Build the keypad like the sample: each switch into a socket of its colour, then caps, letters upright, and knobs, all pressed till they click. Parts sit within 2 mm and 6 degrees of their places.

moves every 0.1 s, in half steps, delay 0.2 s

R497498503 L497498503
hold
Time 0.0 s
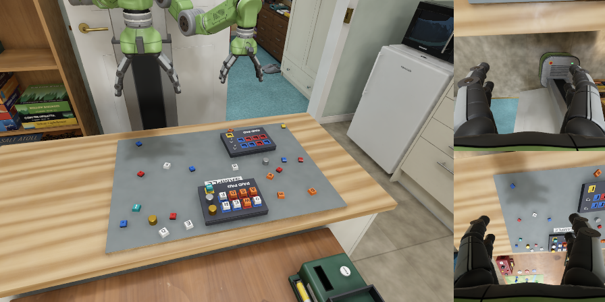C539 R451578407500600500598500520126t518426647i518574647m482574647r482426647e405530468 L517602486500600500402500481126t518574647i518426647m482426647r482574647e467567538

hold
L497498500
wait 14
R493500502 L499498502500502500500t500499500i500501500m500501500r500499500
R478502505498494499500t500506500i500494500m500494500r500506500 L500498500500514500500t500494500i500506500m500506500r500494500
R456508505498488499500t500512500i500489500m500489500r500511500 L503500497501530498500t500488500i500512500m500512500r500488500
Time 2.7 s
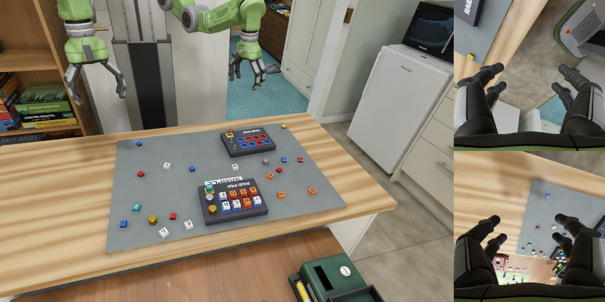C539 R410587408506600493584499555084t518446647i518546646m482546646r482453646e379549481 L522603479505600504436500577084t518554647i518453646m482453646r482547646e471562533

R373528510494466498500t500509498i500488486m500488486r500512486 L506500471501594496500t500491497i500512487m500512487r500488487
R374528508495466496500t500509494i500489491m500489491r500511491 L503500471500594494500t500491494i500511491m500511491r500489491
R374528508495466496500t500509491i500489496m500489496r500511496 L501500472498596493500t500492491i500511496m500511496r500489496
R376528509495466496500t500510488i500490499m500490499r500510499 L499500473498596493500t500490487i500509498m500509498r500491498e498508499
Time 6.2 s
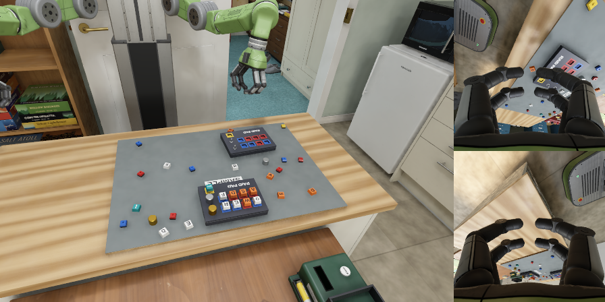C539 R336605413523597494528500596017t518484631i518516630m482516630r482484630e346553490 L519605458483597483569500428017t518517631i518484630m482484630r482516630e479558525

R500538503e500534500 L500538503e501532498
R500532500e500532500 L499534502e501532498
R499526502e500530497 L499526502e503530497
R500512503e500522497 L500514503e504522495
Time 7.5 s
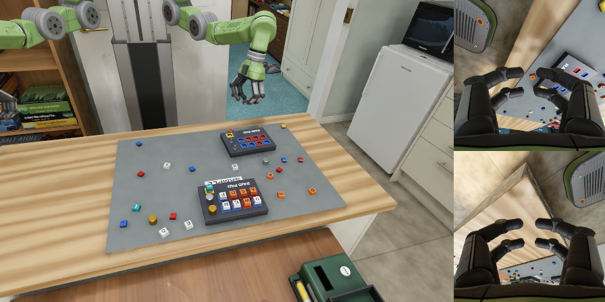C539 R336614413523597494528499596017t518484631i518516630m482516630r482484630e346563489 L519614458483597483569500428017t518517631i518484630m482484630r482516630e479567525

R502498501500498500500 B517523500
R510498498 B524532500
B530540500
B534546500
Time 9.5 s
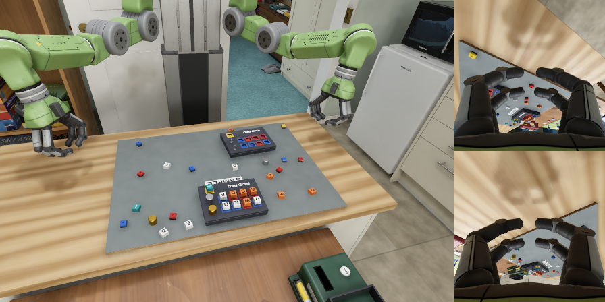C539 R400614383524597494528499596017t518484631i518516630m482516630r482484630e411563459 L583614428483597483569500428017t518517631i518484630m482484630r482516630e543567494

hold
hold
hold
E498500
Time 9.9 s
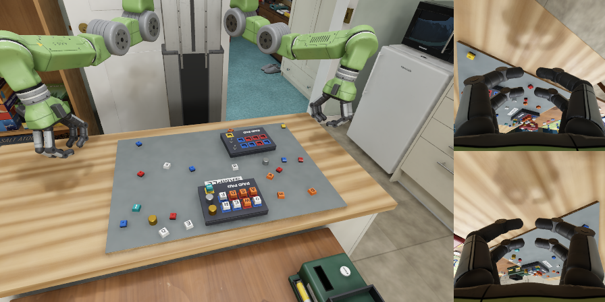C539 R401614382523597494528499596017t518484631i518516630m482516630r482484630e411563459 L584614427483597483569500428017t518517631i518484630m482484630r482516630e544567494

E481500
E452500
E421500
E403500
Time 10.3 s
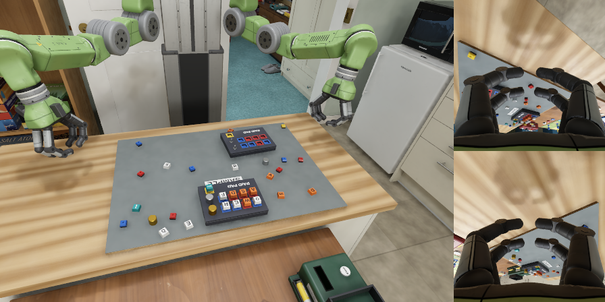C539 R400614382523597494528499596017t518484631i518516630m482516630r482484630e411563459 L584614427483597483569500428017t518517631i518484630m482484630r482516630e544567494

E406500
E430500
hold
hold
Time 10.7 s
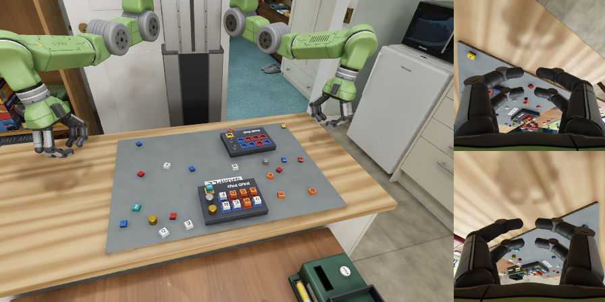C539 R400614382523597494528499596017t518484631i518516630m482516630r482484630e411563459 L584614427483597483569500428017t518517631i518484630m482484630r482516630e544567494

hold
hold
hold
hold
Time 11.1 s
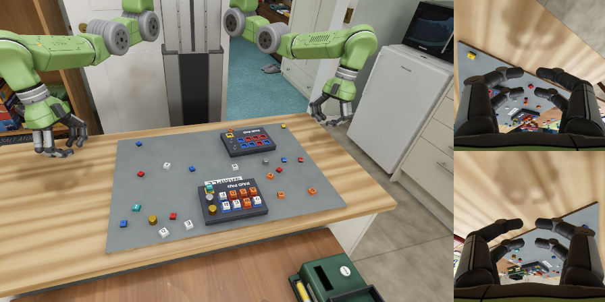C539 R400614382523597494528499596017t518484631i518516630m482516630r482484630e411563459 L584614427483597483569500428017t518517631i518484630m482484630r482516630e544567494

R502498500500502500500
R515500487500510500500
R530504469498520498500
R551508449498536498500
R571510428498550498500
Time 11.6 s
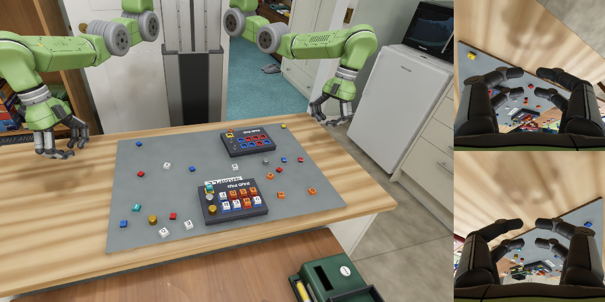C539 R403615379523597492535499594017t518484631i518516630m482516630r482484630e412564457 L584614427483597483569500428017t518517631i518484630m482484630r482516630e544567494

R584512416496560497500
R587516411494564497500
R587520411494564499500
R584522414494562499500
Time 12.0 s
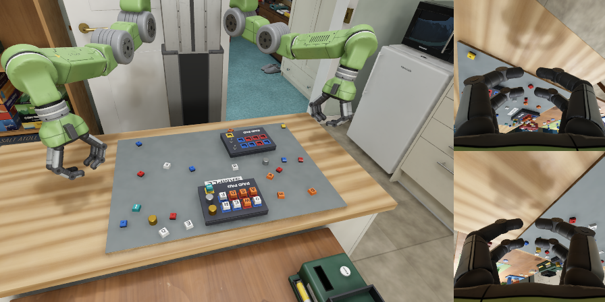C539 R420618361519596482570499572017t518484631i518516630m482516630r482484630e418568449 L584614427483597483569500428017t518517631i518484630m482484630r482516630e544567494

R576524423494558499500
R566526433494552499500
R553530445494542499500
R543532457494532499500
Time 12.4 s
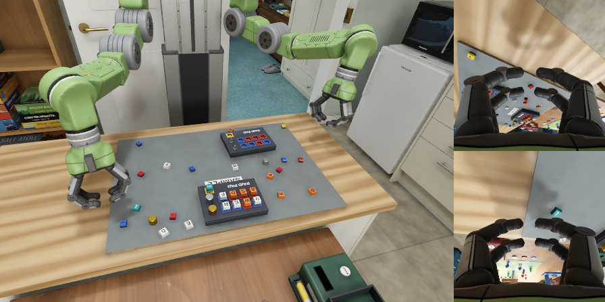C539 R436624344510596474593500536017t518484631i518516630m482516630r482484630e427566438 L584614427483597483569500428017t518517631i518484630m482484630r482516630e543567494

R528530473496522499500
R515528485496514499500
R507522495
R502514500
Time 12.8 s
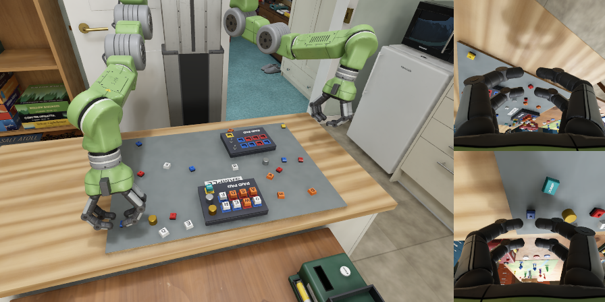C539 R443631337506595470598500519017t518484631i518516630m482516630r482484630e431565432 L584614427483597483569500428017t518517631i518484630m482484630r482516630e543567494

hold
R497500504500500500500
hold
hold
hold
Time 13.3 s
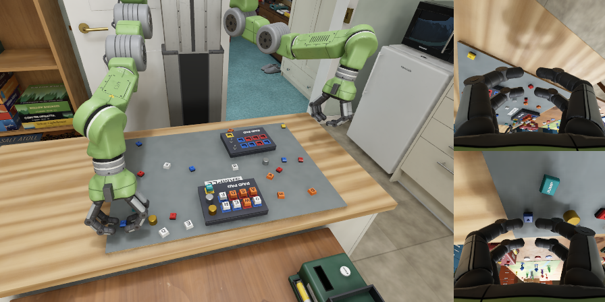C539 R443633336506595470598500518017t518484631i518516630m482516630r482484630e432565432 L584614427483597483569500428017t518517631i518484630m482484630r482516630e543567494

R498504502
R498508502500502500500
hold
hold
hold
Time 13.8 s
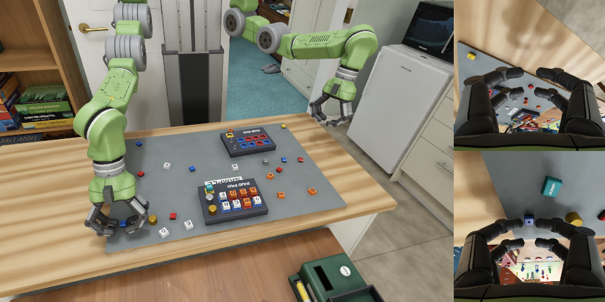C539 R443634336505595470598500518017t518484631i518516630m482516630r482484630e432565432 L584614427483597483569500428017t518517631i518484630m482484630r482516630e543567494

R497498504
Rt500504500i500498500m500498500r500502500
R500498502t500506500i500496500m500496500r500504500
Ri500496500m500496500r500505500
Rt500504500i500496500m500496500r500505500
Rt500498499i500500501m500495500r500505500
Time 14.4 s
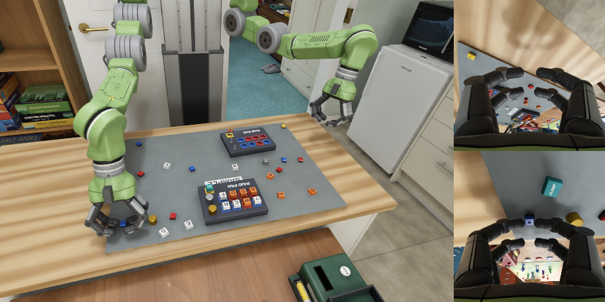C539 R443634336505595470598500518010t518488631i518514630m482514630r482486630e432565432 L584614427483597483569500428017t518517631i518484630m482484630r482516630e543567494

Rt500498500r500505501
R500498502i500500499m500495500r500505500
Rm500495500r500505500
hold
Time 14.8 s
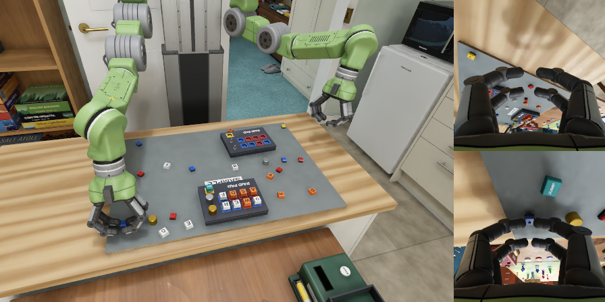C539 R443634336505595470598500518011t518487631i518514631m482509630r482492631e432565432 L584614427483597483569500428017t518517631i518484630m482484630r482516630e543567494

Rt500504498i500495498m500496498r500504497
R499496504t500503499i500498500m500497499r500502499
R499486504t500503500i500499501m500497500
R504478509t500503498i500496498m500495497r500506497
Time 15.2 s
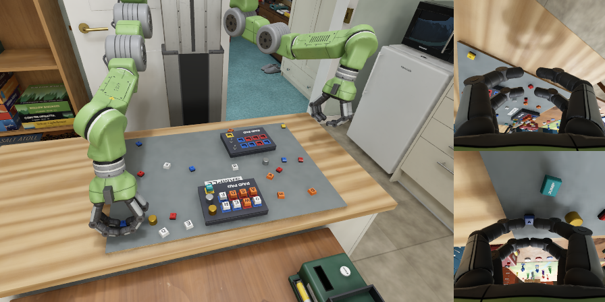C539 R443634336505595470598500518009t518488631i518513630m482507631r482494631e432565432 L584614427483597483569500428017t518517631i518484630m482484630r482516630e543567494

R526474525500498500500t500506496i500490494m500490493r500511493
R548476544t500508494i500486491m500487490r500514490
R571476563500498500500e529524550 Le503502496
R589478578500496500500t500509494i500485491m500487492r500514491
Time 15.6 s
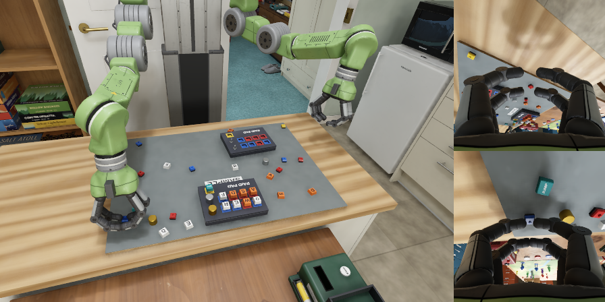C539 R447629340506595470598500518009t518489631i518513631m482506630r482495630e434568437 L584614427483597483569500428017t518517631i518484630m482484630r482516630e543567494

R598482584500496500500r500514492
R598488584500496500500
R598490584
R598492584502496498500
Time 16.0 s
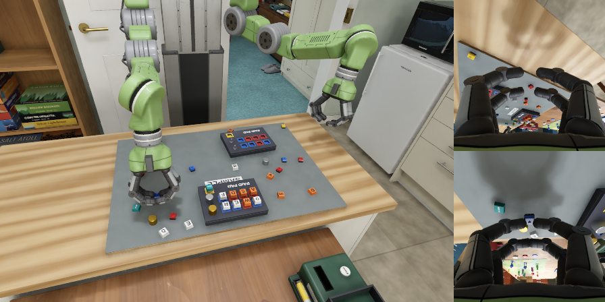C539 R466625356506595469598500521009t518489631i518513631m482506630r482495630e441574450 L584614427483597483569500428017t518517631i518484630m482484630r482516630e544567494

R600492585502494498500
R600492585
R597494586500496500500
R596496584500496500500
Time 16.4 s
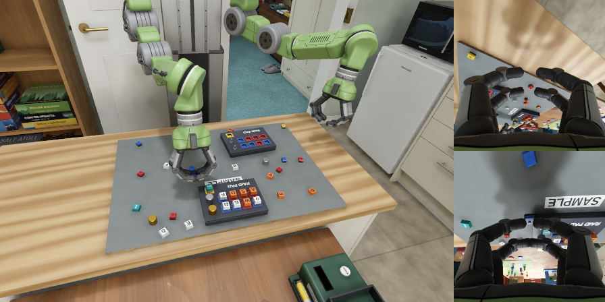C539 R491623376507595470597500524009t518489631i518513631m482506630r482495630e447578461 L584614427483597483569500428017t518517631i518484630m482484630r482516630e544567494

R596498584502496500500
R596496584502496498500
R594498582500496498500
R587500576500496498500
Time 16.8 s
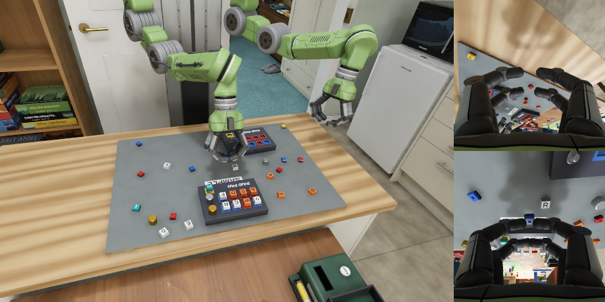C539 R509623392507595470597501526009t518489631i518513631m482506630r482495630e455578468 L584614427483597483569500428017t518517631i518484630m482484630r482516630e544567494

R578500570
R569500562500496498500
R559504552
R548504544
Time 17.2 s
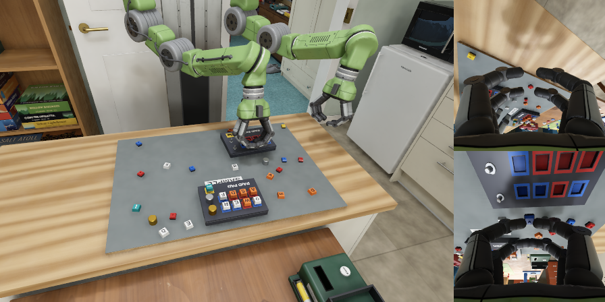C539 R528623408508595470596500528009t518489631i518513631m482506630r482495630e462578472 L584614427483597483569500428017t518517631i518484630m482484630r482516630e544567494

R534508533
R524510523500498500500
R512510512
R501508506
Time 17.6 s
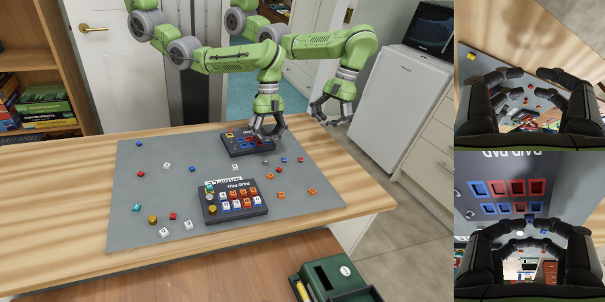C539 R538625416509595470596500529009t518489631i518513631m482506630r482495630e467577474 L584614427483597483569500428017t518517631i518484630m482484630r482516630e543567494

R498504502
hold
hold
hold
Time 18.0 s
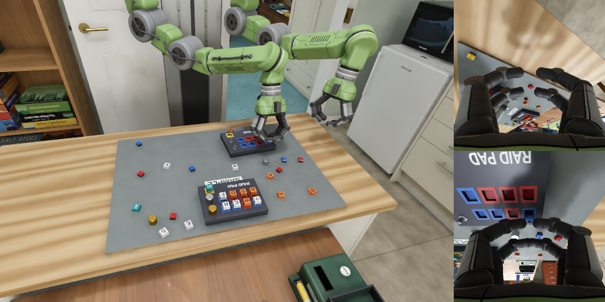C539 R539626417509595470595500530009t518489631i518513631m482506630r482495630e467577474 L584614427483597483569500428017t518517631i518484630m482484630r482516630e543567494

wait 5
R496498501
hold
hold
hold
R496504501503498494500
